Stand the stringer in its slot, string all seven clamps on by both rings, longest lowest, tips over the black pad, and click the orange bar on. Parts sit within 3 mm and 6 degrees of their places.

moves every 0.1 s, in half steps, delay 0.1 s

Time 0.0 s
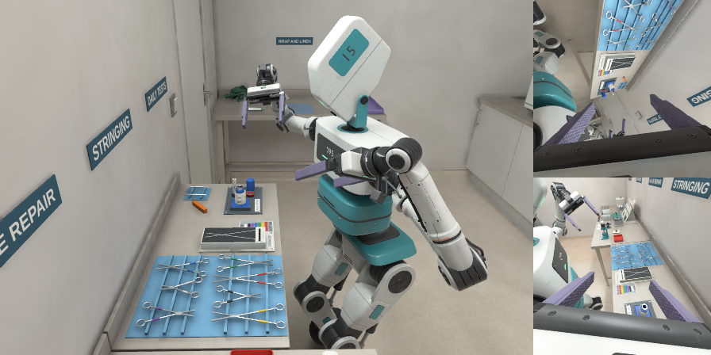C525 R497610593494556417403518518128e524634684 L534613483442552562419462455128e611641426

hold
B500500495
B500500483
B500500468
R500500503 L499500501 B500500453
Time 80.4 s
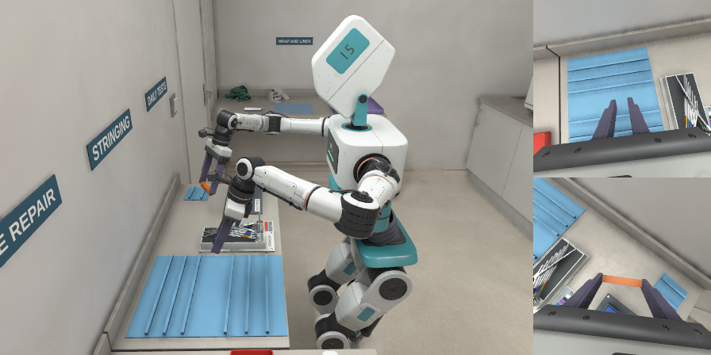C525 R448664571468593484454500589089e506625644 L464664477461592500499500600026e549609431

R578480425499524499500
R579490424499524499500
R579496424500524497500
R581498422500524500500e491472430
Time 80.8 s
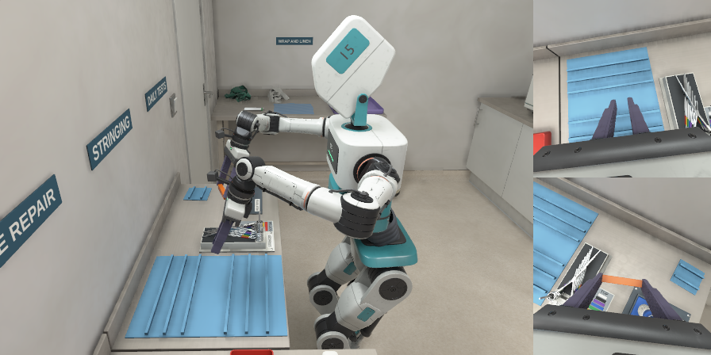C525 R466661555466593490471500596089e503622632 L464664477461592500499500600026e549609431

R581500422500524500500e496462426
R582504424499522499500e501454424
R579504424499520499500e507450421 Le503494500
R572506430499520499500e513454424
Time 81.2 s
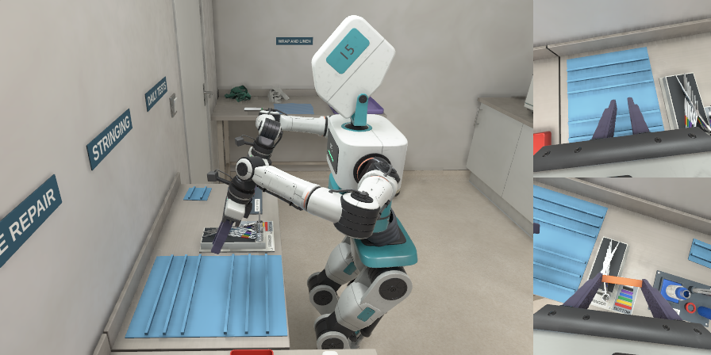C525 R483661538464593496487500599089e504612615 L464664477461592500499500600026e549608431

R563508441499518499500
R546512459499512499500e513484448
R528514472500508500500e512480468
R512510487e506486486
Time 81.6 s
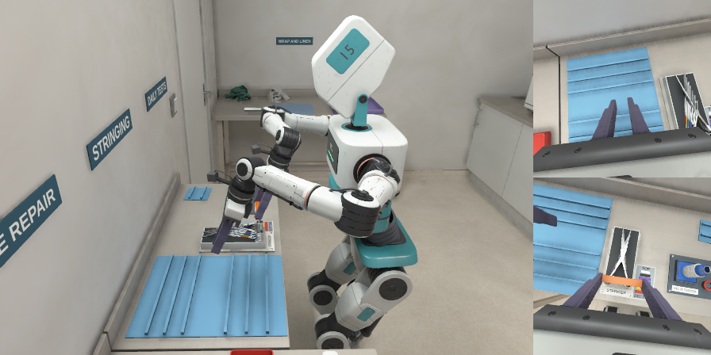C525 R494664528464593500498500600089e507606602 L464664477461592500499500600026e549608431

R504504496
R500500500499500499500
hold
R500500500
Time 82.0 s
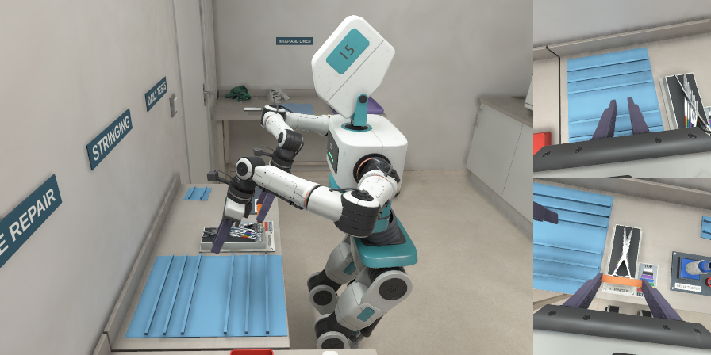C525 R494664527465594499498500600089e507606602 L464664477461592500499500600026e549608431

R500508500500502500500
R500514500
R500518500
R500518500
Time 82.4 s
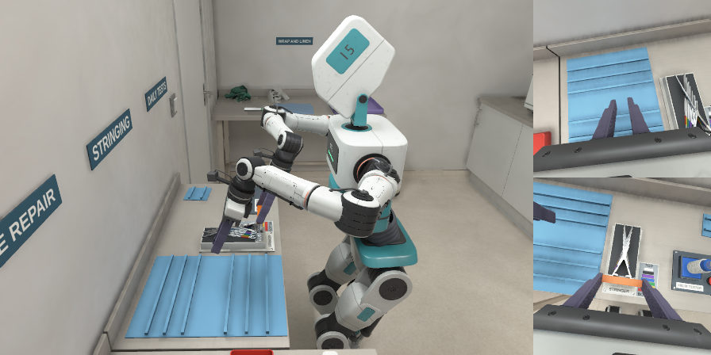C525 R494667527465594500499500600089e507607602 L464664477461592500499500600026e549608431

R500518500
R500520500
R500520500
R501526501
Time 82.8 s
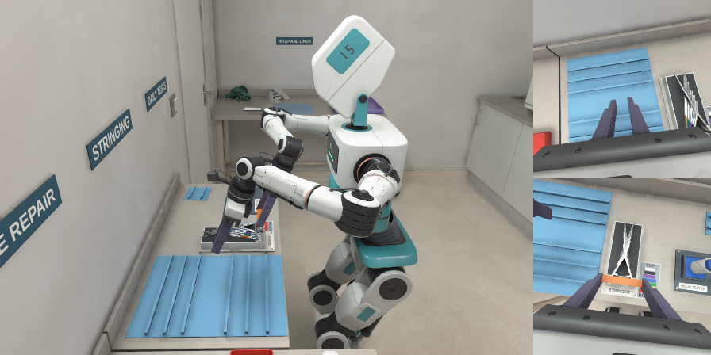C525 R494669527464593499499501600089e506608602 L464664477461592500499500600026e549608431

R500532500
R500536500
R500538500
hold
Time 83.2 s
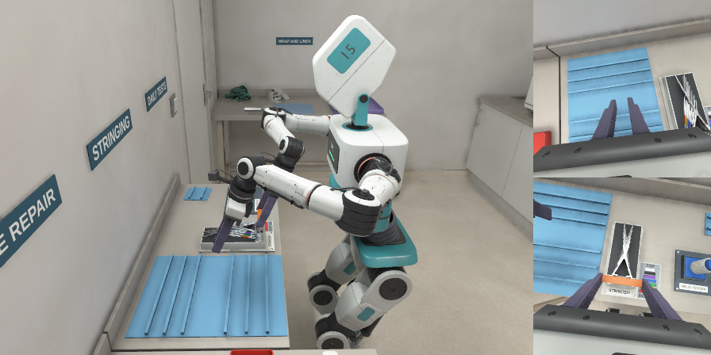C525 R494670528462593499500501600089e506608602 L464664477461592500499500600026e549608431

hold
R501530499
R501524499
R501516499
R503508500
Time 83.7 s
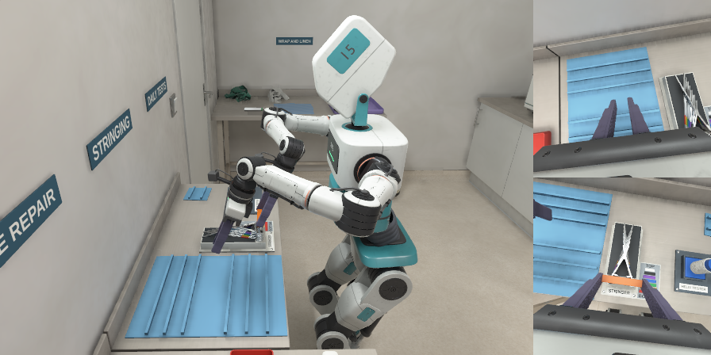C525 R494670528462593499500501600089e506608602 L464664477461592500499500600026e549608431

R503500500
R503496500
R503494500
hold
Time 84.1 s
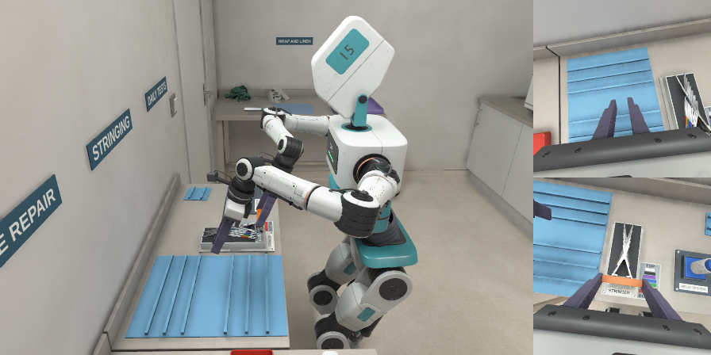C525 R494669528464593499500500600089e506608602 L464664477461592500499500600026e549608431

hold
hold
R504502499
R504504499500500497522
R503504500
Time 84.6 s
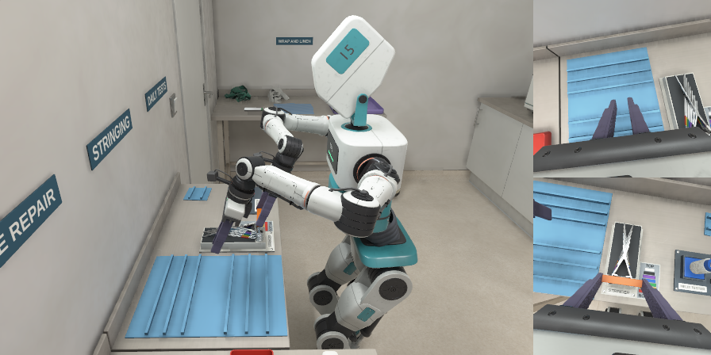C525 R494669527464593500500500600089e506608602 L464664477461592500499500600026e549608431

R503504500
hold
R500500500500500500500
hold
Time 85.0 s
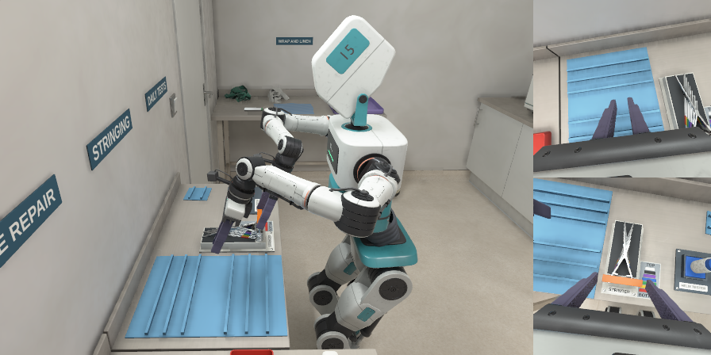C525 R494670527464593500499500600111e506608602 L464664477461592500499500600026e549608431

R500496500
R500482500
R500462503
R501438510
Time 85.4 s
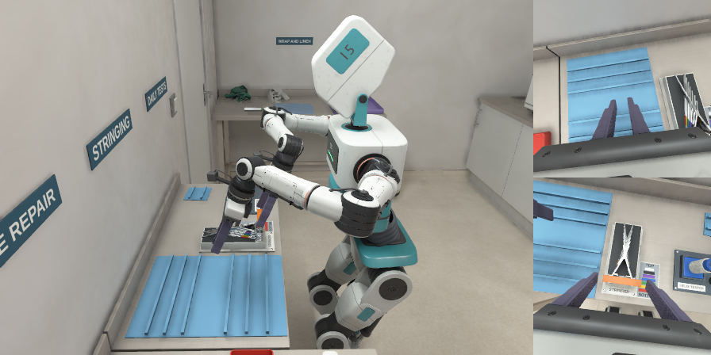C525 R494665528464593500499500600111e507606602 L464664477461592500499500600026e549608431

R502424523e509448525
R507434556e507442556
R512454586e501460582
R512478594
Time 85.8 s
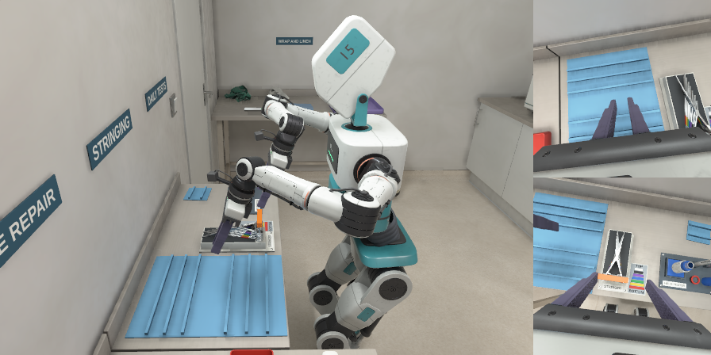C525 R496652539464593499499501600111e508596613 L464664477461592500499500600026e549608431

R511494587
R509502567
R507502547
R504502526
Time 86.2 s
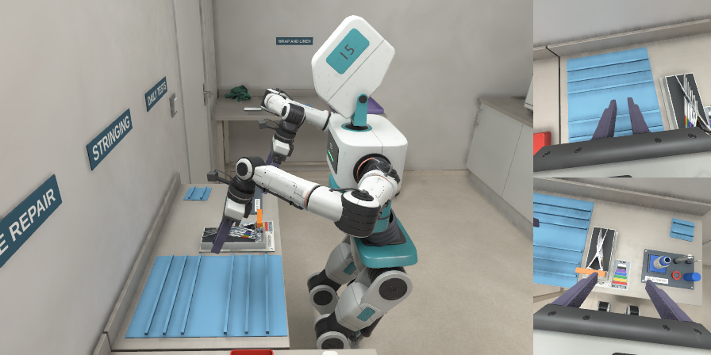C525 R498651554464593499499501600111e508596628 L464664477461592500499500600026e549608431

hold
R500502500
hold
hold
